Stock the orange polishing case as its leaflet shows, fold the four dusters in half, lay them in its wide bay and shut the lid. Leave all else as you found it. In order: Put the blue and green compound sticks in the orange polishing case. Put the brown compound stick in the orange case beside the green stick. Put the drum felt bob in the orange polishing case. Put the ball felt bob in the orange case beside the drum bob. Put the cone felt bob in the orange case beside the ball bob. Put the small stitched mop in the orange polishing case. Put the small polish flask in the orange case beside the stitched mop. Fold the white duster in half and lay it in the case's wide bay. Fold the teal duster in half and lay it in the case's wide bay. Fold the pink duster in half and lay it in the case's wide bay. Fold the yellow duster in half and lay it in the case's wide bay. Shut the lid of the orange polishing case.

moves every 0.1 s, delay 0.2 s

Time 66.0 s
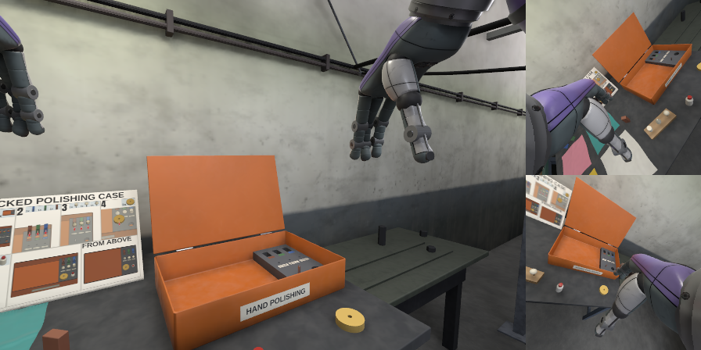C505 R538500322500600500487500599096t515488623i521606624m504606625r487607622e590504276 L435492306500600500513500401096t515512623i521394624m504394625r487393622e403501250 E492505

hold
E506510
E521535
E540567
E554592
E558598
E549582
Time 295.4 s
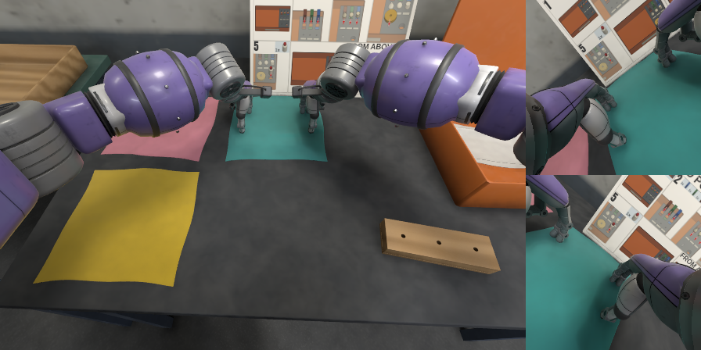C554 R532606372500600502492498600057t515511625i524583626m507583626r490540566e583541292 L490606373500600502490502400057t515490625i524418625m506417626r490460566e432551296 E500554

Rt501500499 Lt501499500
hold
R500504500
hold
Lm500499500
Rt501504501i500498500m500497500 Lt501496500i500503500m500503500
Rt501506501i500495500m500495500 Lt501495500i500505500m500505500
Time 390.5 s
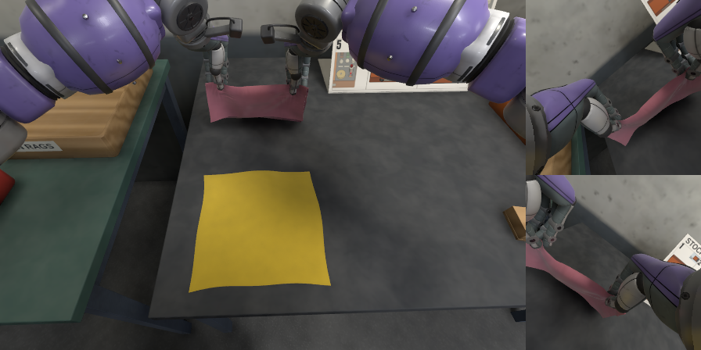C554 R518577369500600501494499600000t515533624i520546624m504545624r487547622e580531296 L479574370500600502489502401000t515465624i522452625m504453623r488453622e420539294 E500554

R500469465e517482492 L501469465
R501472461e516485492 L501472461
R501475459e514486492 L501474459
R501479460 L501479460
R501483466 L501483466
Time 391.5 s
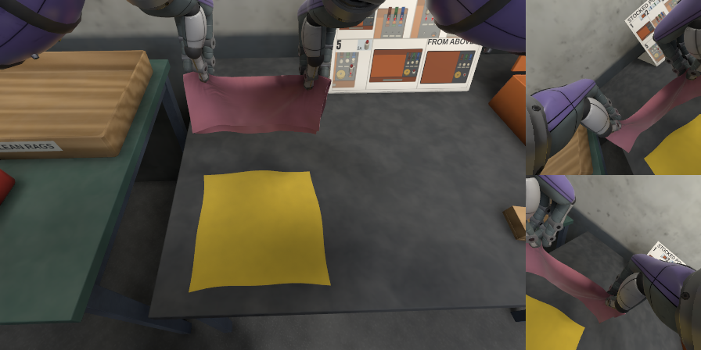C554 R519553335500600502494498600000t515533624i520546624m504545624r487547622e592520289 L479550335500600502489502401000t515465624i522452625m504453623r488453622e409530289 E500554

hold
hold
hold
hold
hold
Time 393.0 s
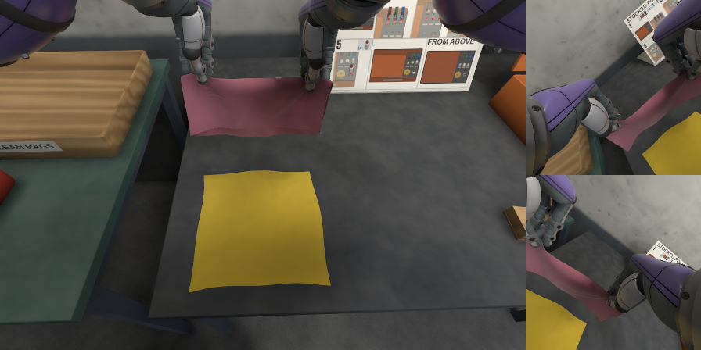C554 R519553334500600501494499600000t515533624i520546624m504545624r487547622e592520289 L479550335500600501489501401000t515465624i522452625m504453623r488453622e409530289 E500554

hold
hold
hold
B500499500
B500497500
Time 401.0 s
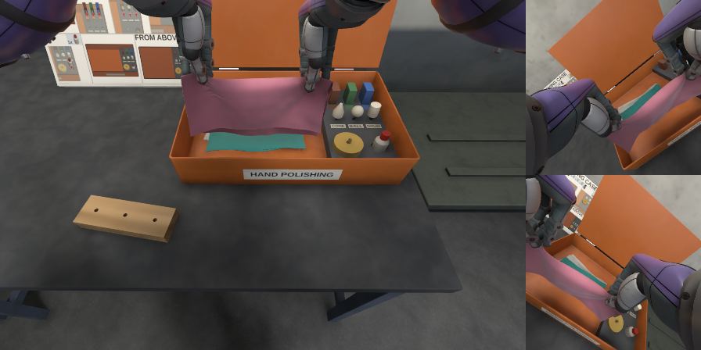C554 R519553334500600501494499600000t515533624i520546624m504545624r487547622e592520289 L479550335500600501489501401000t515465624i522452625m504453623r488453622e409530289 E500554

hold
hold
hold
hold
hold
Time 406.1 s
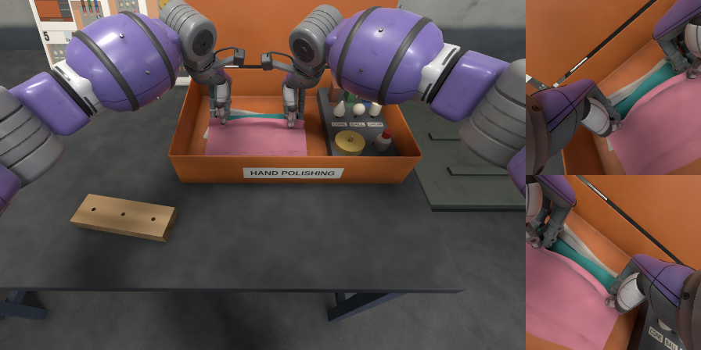C554 R518600363500596472493528596000t515533624i520546624m504545624r487547622e571541297 L478598364500596472489472405000t515464624i522452625m504453623r488453622e428547295 E500554

hold
hold
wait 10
Rt502514495i500495498m500500499r500502500 Lt501489496i499509496m500499500r500497500
Rt501504498i501507501m499510501r499511501 Lt501499499i500497500m500490502r499489501
Rt501494500i501519502m499519502r500516500 Lt500509501i500484501m500482502r500485500
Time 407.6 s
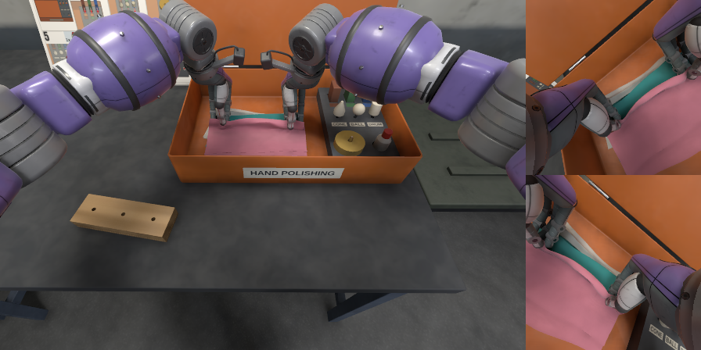C554 R518600362500595470493530595000t515533624i520546624m504545624r487548622e571541297 L478598364500596470489471405000t515463623i521451625m504452623r488452622e429547296 E500554

Rt501491501i501521501m500521502r500517501 Lt500512502i500482501m500486501r500482501
Ri501517499m500514500r501509499 Lt500511501i500484499m500489500r501489499
Ri500508499r500507499 Li500493499r500493499
Lt500502500
hold
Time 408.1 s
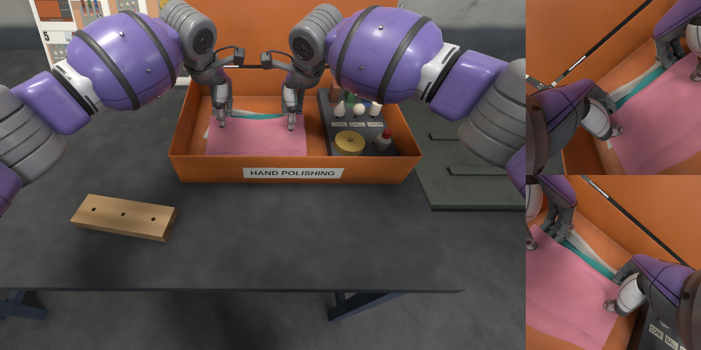C554 R518600362500595470493530595028t515525624i521568625m504568625r488567622e571541297 L478598364500596470489471405028t515475624i521431625m504432625r488432621e429547296 E500554

hold
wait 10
R500496500 L500497499
R500491499 L500492499
R501486498 L500488498
R500483496 L500488496e495492500
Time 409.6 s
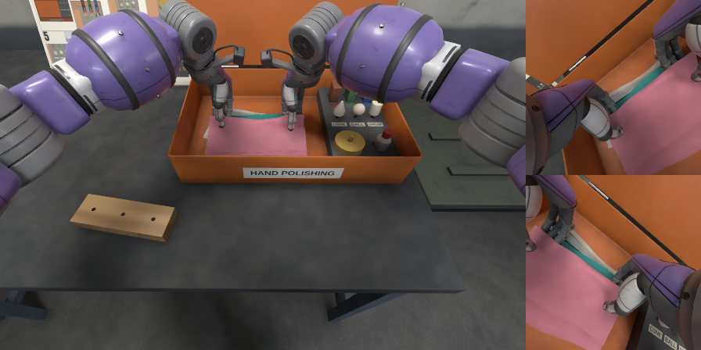C554 R518598362500595470493530595029t515525625i521569625m504569625r487570621e571540297 L478597363500596471489471405029t515475624i521431625m504431625r487431621e428547296 E500554

R500484492 L500488492
R500487487 L499488488
R500493480e515494496 L500493481
R499497475 L500497475
R500502476 L500502471
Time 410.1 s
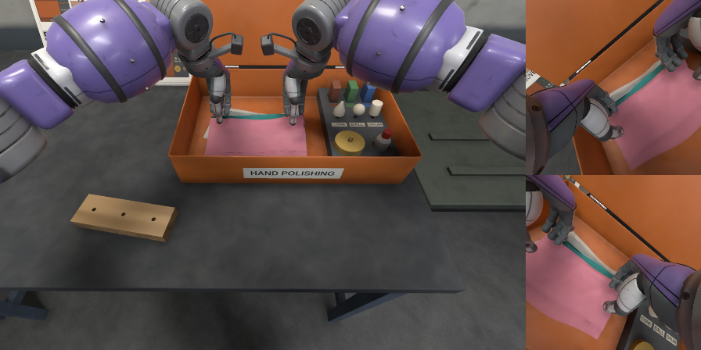C554 R518591356500596471493529595029t515525625i521569625m504569625r487570621e576536296 L478591358500596471489471405029t515475624i521431625m504431625r487431621e423544294 E500554

R500505479 L499505471
R500510479 L499510474
R500513481 L500512479
R500511487 L500512487
R500510493 L500510493
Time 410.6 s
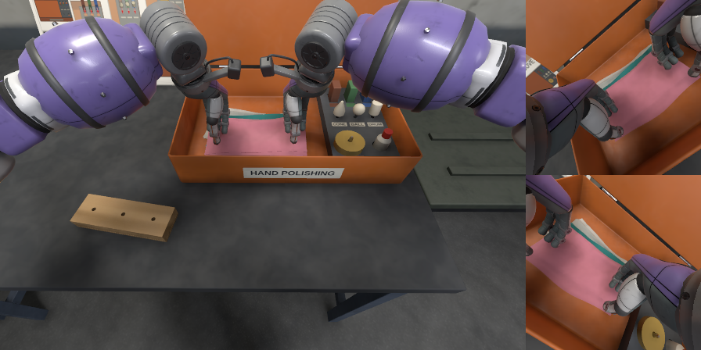C554 R518594344500596470493529595029t515525625i521569625m504569625r487570621e583539293 L478594343500596471489471405029t515475624i521431625m504431625r487431621e415549289 E500554

R500509497 L500509497
R500507499 L500506499e500499500
L500503500
hold
L500501500
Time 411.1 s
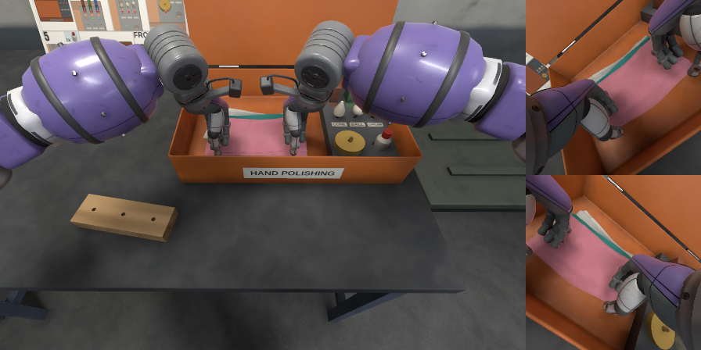C554 R518598342500595470493530595029t515525625i521569625m504569625r487570621e584541292 L478598341500596471489471405029t515475624i521431625m504431625r487431621e414550288 E500554

hold
hold
R500501500
hold
R500502500 L500501500
hold
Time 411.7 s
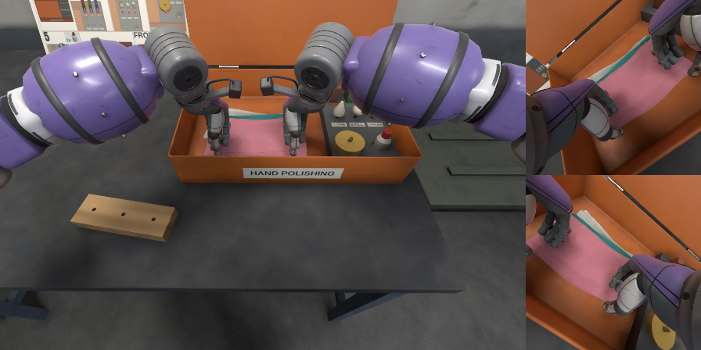C554 R518599342500595470493530595029t515525625i521569625m504569625r487570621e584541292 L478599341500596470489471405029t515475624i521431625m504431625r487431621e414550288 E500554

R500501500 L500501500
R500501500 L500501500
hold
R500501500 L500501500
R500501498 L500501499
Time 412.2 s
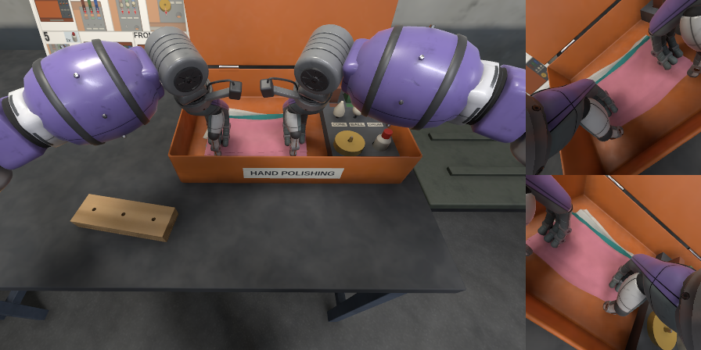C554 R518599342500595470493530595029t515525625i521569625m504569625r487570621e584542292 L478599341500596470489471405029t515475624i521431625m504431625r487431621e414550288 E500554

R500502496 L500501497
R500501496 L499501496
R500501496 L500501496
R500501496 L500501497
R500502495 L500501497
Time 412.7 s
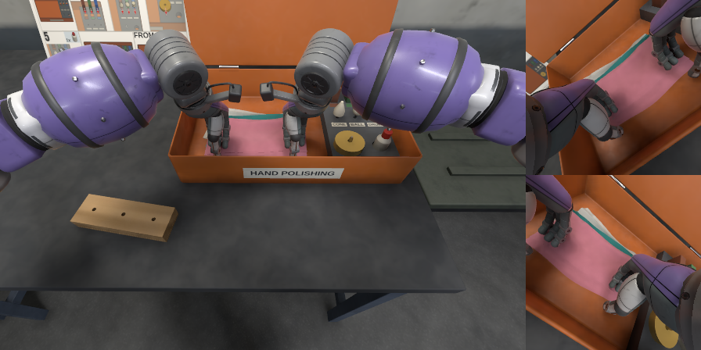C554 R518600340500595470493530595029t515525625i521569625m504569625r487570621e584542292 L478600340500596471489471405029t515475624i521431625m504431625r487431621e413551287 E500554

R500501495 L500500496
R500501496 L500500496
R500501496 L500501497
R500502496 L500501497
hold
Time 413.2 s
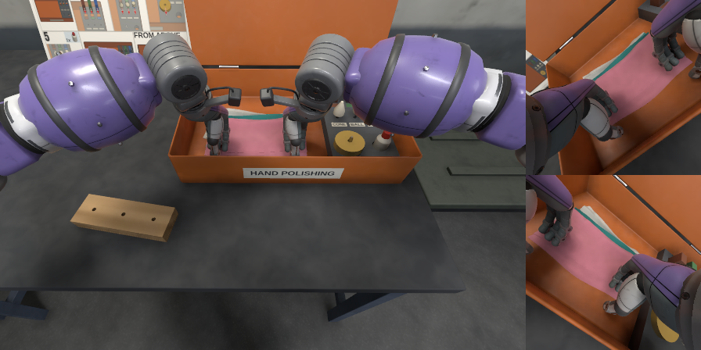C554 R518601338500595470493530595029t515525625i521569625m504569625r487570621e585543291 L478600338500596471489471405029t515475624i521431625m504431625r487431621e412551286 E500554

hold
hold
R500499502 L500499502
R500498504 L500499504
R500497506 L501499506
R500497507 L501500506
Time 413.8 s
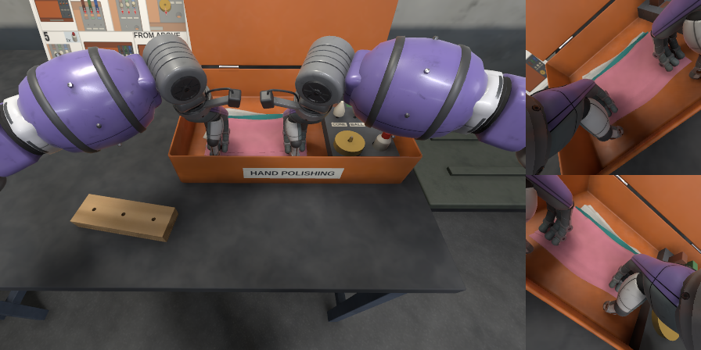C554 R518601338500595470493530595029t515525625i521569625m504569625r487570621e585543291 L478600338500596470489471405029t515475624i521431625m504431625r487431621e412551287 E500554

R500499508 L500501506
R500500508 L499501505
R500501505 L500502504
R500502502 L500503502
R500504500 L500503500
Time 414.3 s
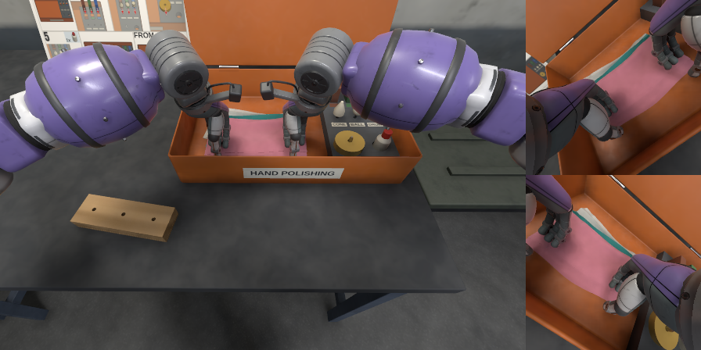C554 R518600342500595470493530595029t515525625i521569625m504569625r487570621e584542292 L478600341500596470489471405029t515475624i521431625m504431625r487431621e414551287 E500554

R500503500 L500502500
R500502500 L500502500
hold
hold
hold
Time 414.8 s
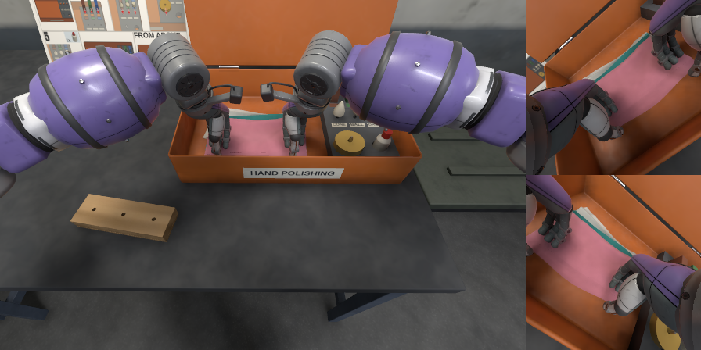C554 R518601342500595470493530595029t515525625i521569625m504568625r487570621e583543292 L478601342500596471489471405029t515475624i521431626m504431625r487431621e414551287 E500554

Lm500499501
R500501500m501501501 Li500500501
hold
L500501500
hold
Rm500502501
hold
R500502500i501500501
Rm499502500 L500501500m500499500
R500501500 Li500500499
Ri500501500m500503500
hold
Rm500503501 Li500499500
hold
Ri499501499
hold
R500501500
R500501498 L500500499
R500501497i501500501 L500501497i500500501
R500501496m500502501 L500501496i500500501
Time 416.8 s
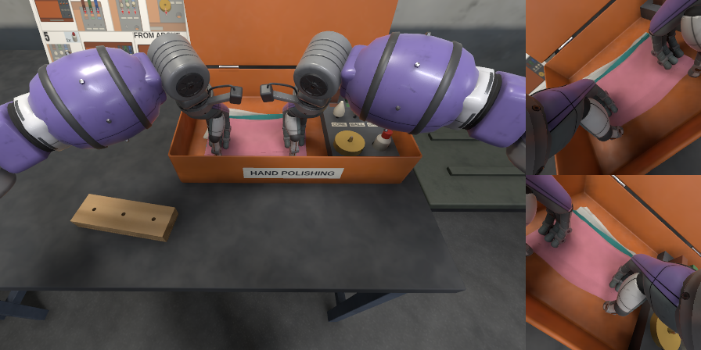C554 R518601341500595470493530595030t515525625i520569625m504569625r487570621e584543292 L478601341500596471489471405029t515475624i521431625m504431625r487431621e414551287 E500554

R500501495 L500501496
R500501495 L500501496
R500501496 L500501497
R500501496m500500501 L499500497
R500501496m500499500 L499501496
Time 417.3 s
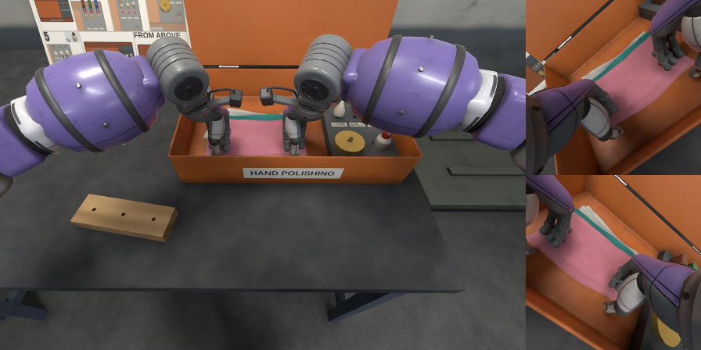C554 R517601339500595470493530595030t515525625i521569626m504571626r487570621e585543291 L478601339500596471489471405030t515475624i521431626m504431625r487431621e413552287 E500554

R500501495 L500501496
R500501495 L501500497i500500499m500501500
R500501497m500499500 L501501498
L500501499
Ri499499500
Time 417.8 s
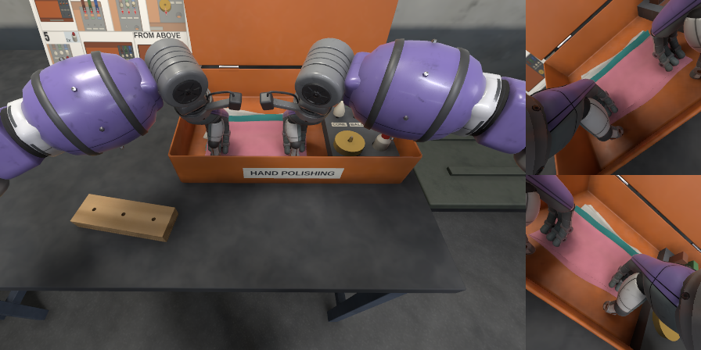C554 R518601337500596470493530595030t515525625i521569626m504570626r487570621e585544291 L478602338500596471489471405029t515475624i521431625m504431625r487431621e412552286 E500554

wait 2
Li500500501
R500500500 L500499500m500499500
R500495500 L500494501
R501488500i501500499m500500499 L500488501
R501482501501500501500 L500482501501500500500
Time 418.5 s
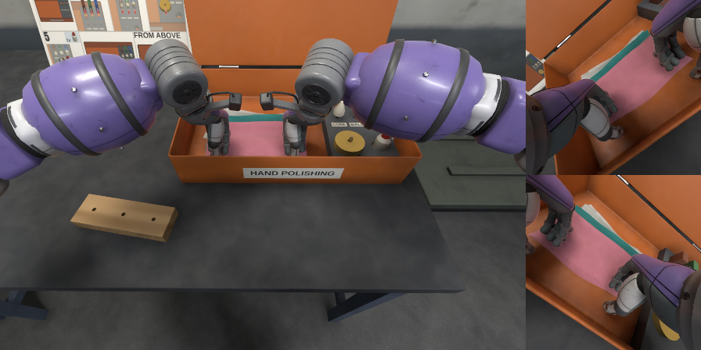C554 R518601337500595470493530595029t515525625i520568626m504569626r487570621e585543291 L478601338500596470489471405029t515475624i521431626m504431625r487431621e412552286 E500554

R501479501502500501500i500501500 L500479501m500501500
R501476500503500500500 L500477500502500501500
R501476499503500500500m500500501 L500476499503500500500
R501476498503500500500 L500476498504499500500
R501476497504500500500 L500476496504499500500
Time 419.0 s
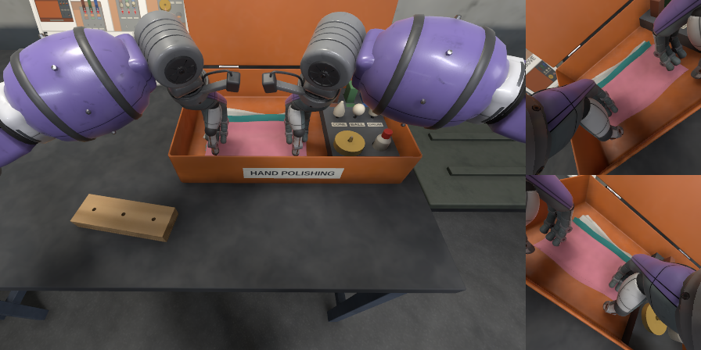C554 R518589337499597474493526596030t515525625i521569625m504569625r487570621e588539290 L478589338499596474489474404029t515475624i521431626m504431625r487431621e412547287 E500554

R502478494505500500500e507487498 L501477494505500500500
R502478492506500500500 L501479491505500500500e494489499
R502480487507500500500 L502480487507500500500
R503482484508500500500 L502482484509499500500
R503484482509500500500 L503484482509499500500
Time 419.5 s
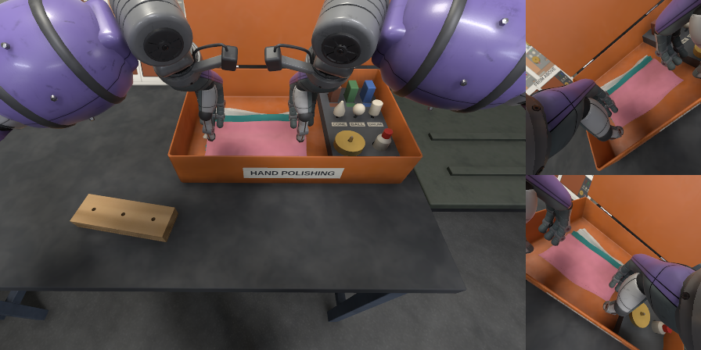C554 R519578334499599483493517598030t515525625i521569625m504569626r487570621e592533289 L478578335500598482490482402029t515475624i521431626m504431625r487431621e408542287 E500554

R503485483509500500500 L503485482509500500500
R503488486507499500500 L502488485507500500500
R502491489505499499500 L501491489505500500500
R501495494 L501495494
R500499498501500500500
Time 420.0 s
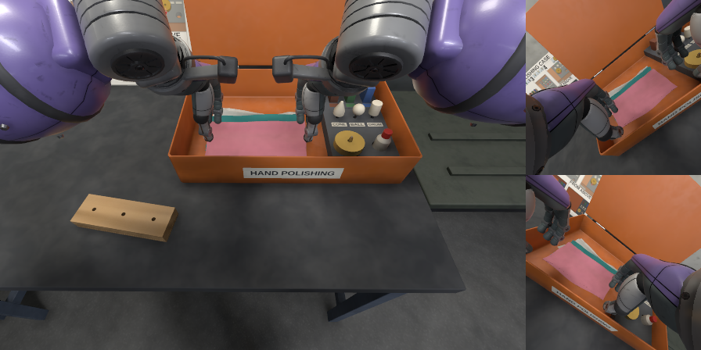C554 R520570326499600499492501600030t515525625i521569625m504569626r487570621e597531286 L479570327500600499491499400029t515475624i521431626m504431625r487431621e405541285 E500554

hold
hold
R500500500
B500501500
B500503500
B500504500
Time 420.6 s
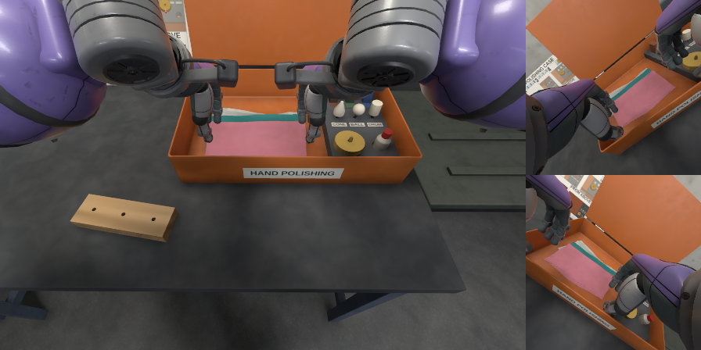C554 R521569325500600500492500600030t515525625i521569625m504569626r487570621e597531285 L480569326500600500491500400029t515475624i521431626m504431625r487431621e405541285 E500554

L499500500 B500506500
B500508500
B500510500
B500511500
B500512500
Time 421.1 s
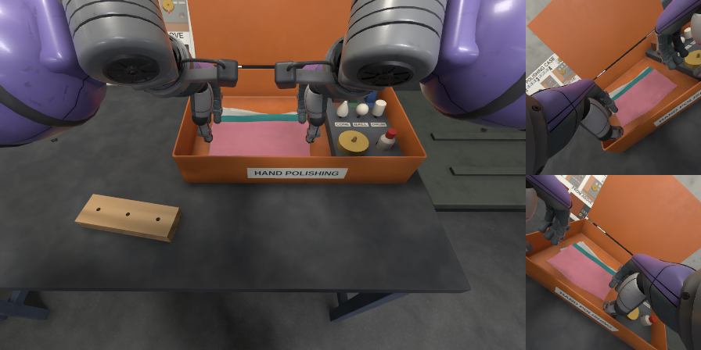C554 R520569325500600500492500600030t515525625i521569625m504569626r487570621e596531285 L479569326500600500491500400029t515475624i521431626m504431625r487431621e405541285 E500554

B499514500
B499516500
B500518500
B500520500
B500521500
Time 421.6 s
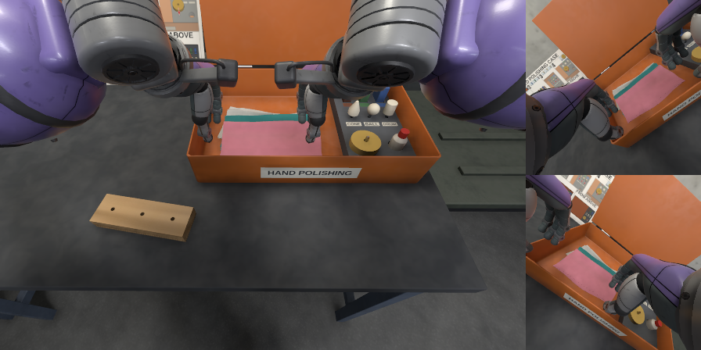C554 R521569325500600500492500600030t515525625i521569625m504569626r487570621e596531286 L479569326500600500491500400029t515475624i521431626m504431625r487431621e405541285 E500554

B500522500
B500524500
B499525500
B499526501
B500528501
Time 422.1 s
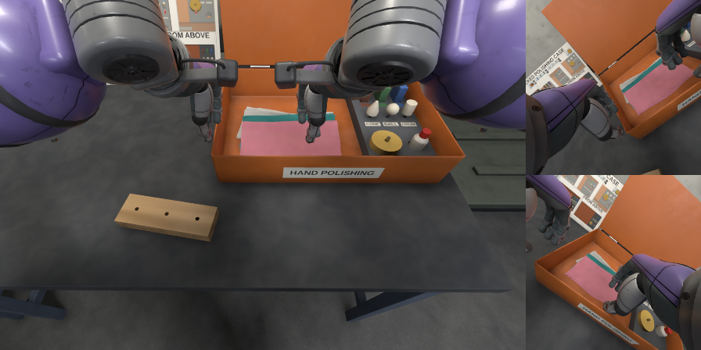C554 R520569325500600500492500600030t515525625i521569625m504569626r487570621e595531285 L479569326500600500491500400029t515475624i521431626m504431625r487431621e404541285 E500554

B500530500
B500530500
B499531500
B499532500
B499533500
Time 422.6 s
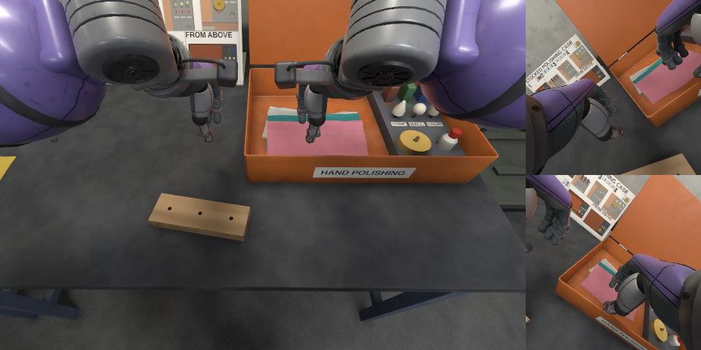C554 R521569325500600500492500600030t515525625i521569625m504569626r487570621e595531285 L480569326500600500491500400029t515475624i521431626m504431625r487431621e404541285 E500554

B500534500
B500535500
B500536500
B499537500
B499538500
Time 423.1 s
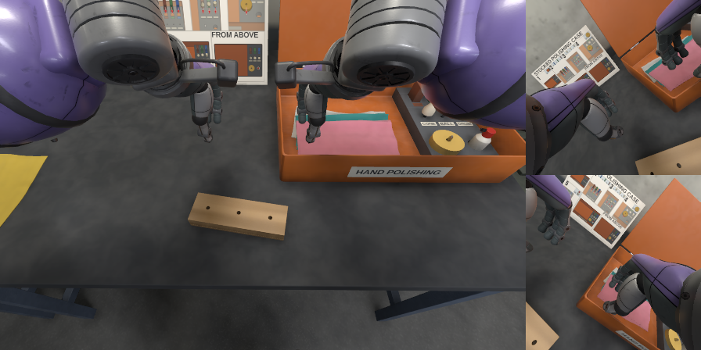C554 R520570325500600500492500600030t515525625i521569625m504569626r487570621e595531285 L479569326500600500491500400029t515475624i521431626m504431625r487431621e403541285 E500554

B499539501
B500539501
B500539500
B499540500
B499541500
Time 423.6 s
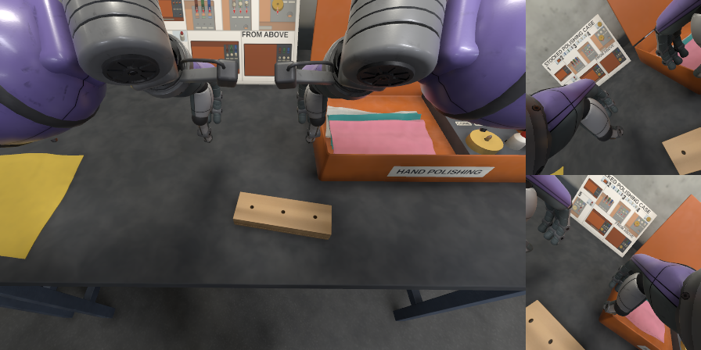C554 R521569325500600500492500600030t515525625i521569625m504569626r487570621e595531285 L480569326500600500491500400029t515475624i521431626m504431625r487431621e404541285 E500554

B499540500
B500540500
B500539500
B499541500
B499541500
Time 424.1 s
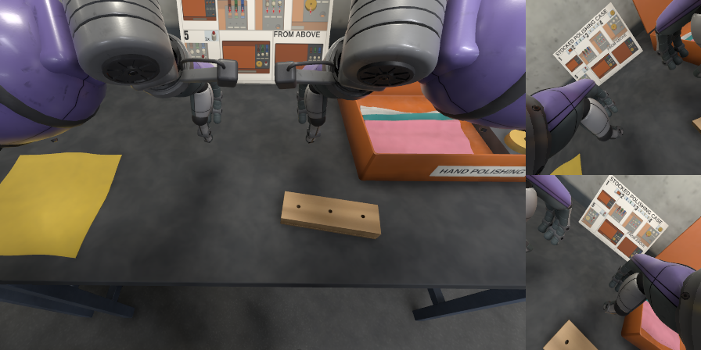C554 R521569325500600500492500600030t515525625i521569625m504569626r487570621e595531285 L479569326500600500491500400029t515475624i521431626m504431625r487431621e403541285 E500554

B499541501
B500540501
B500540500
B500540500
B499539500
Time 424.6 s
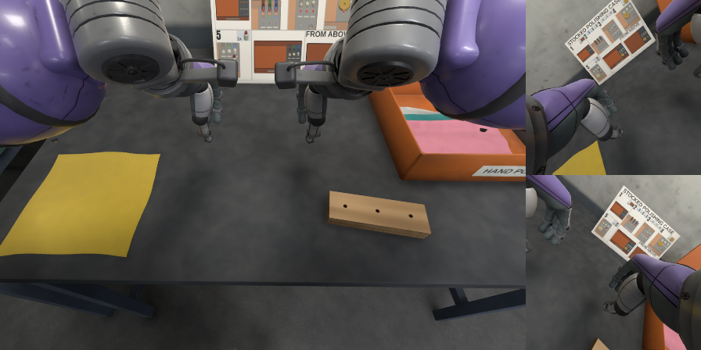C554 R520570325500600500492500600030t515525625i521569625m504569626r487570621e594531285 L479569326500600500491500400029t515475624i521431626m504431625r487431621e403541285 E500554

B499539500
B499538500
B500538500
B500537500
B499536500
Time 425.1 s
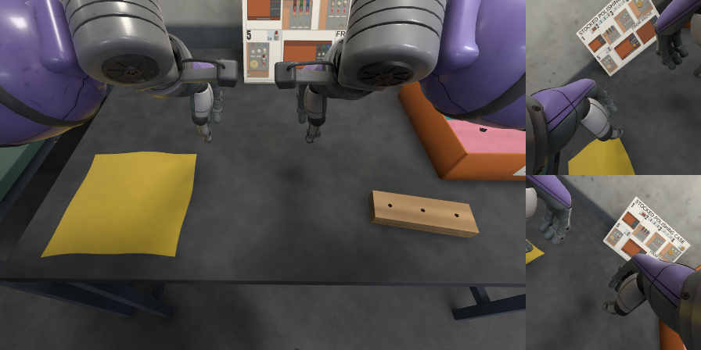C554 R521569325500600500492500600030t515525625i521569625m504569626r487570621e595531285 L480569326500600500491500400029t515475624i521431626m504431625r487431621e404541285 E500554

B499535501
B499535500
B500534500
B500533500
R500500500 B500531500
